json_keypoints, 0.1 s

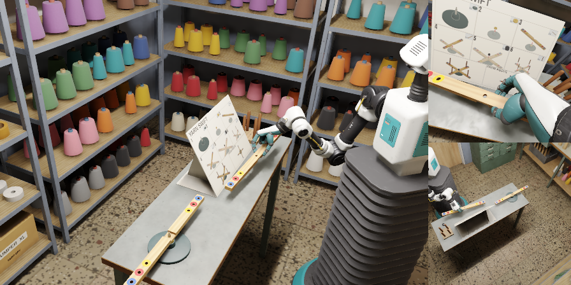R 453 -308 97, 28 24 -93, 65 -76 0, 26, tips 15 26 124, 23 67 125, 6 67 124, -10 43 56, -22 42 51. Base. Camera 1131 1032 1044, -28 -81 -52, -96 29 6
{"arm": {"points": [419.6, -336.9, 208.7, 438.6, -290.2, 97.4, 468.2, -325.2, 97.3], "thumb": [14.9, 25.9, 123.7], "index": [23.2, 66.7, 124.9], "middle": [6.3, 66.7, 124.1], "ring": [-10.4, 43.2, 55.7], "little": [-21.9, 41.6, 50.6]}, "base": [0.0, 0.0, 0.000]}

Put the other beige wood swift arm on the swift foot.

{"arm": {"points": [419.3, -336.6, 210.2, 443.4, -295.7, 98.9, 463.2, -319.3, 98.7], "thumb": [19.0, 61.6, 108.7], "index": [21.2, 48.7, 118.9], "middle": [5.4, 49.6, 117.1], "ring": [-10.7, 43.5, 55.5], "little": [-21.2, 41.1, 51.4]}, "base": [-0.1, 0.0, 0.000]}
